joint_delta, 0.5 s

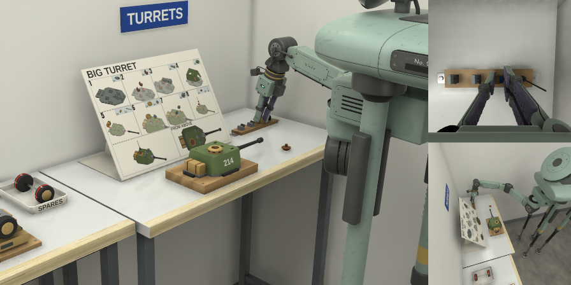R joints 66 92 -76 69 -92 85 -3, 830 -325 35, 31 3 -95, 10 -99 0, 16. Torso joints 591. Base. Camera -461 989 612, 71 -61 -34, -65 -76 2

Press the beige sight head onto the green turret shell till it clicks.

R524522506568487498547485 B500500500
